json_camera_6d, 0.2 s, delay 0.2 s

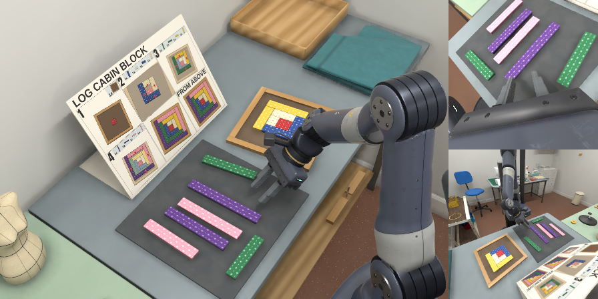R 88 102 1268, -58 68 45, -36 -71 61, 37. Base. Camera 1083, -2 -66 -75
{"arm": {"position": [0.088, 0.102, 1.268], "rotation": [-0.726, -0.193, -0.660, -0.361, -0.709, 0.605], "gripper": 0.037}, "base": [0.000, 0.000, 0.000]}

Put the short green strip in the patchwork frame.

{"arm": {"position": [0.066, 0.164, 1.219], "rotation": [-0.617, -0.051, -0.785, -0.611, -0.597, 0.519], "gripper": 0.037}, "base": [0.000, 0.000, 0.000]}
